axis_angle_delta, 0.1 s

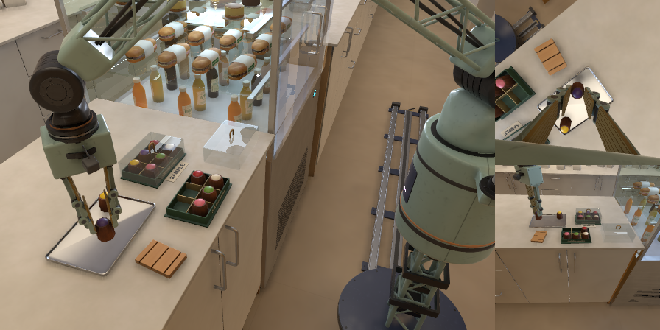R 808 544 112, 1 0 -100, 68 73 1, 36. Base. Camera 282 1014 748, 27 -74 -61, -94 -35 1

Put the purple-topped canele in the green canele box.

position: -1.7 -4.8 0.4; rotation: -0.36 0.93 -0.03 0.5; gripper: 3.5
base: 0.0 0.0 0.0
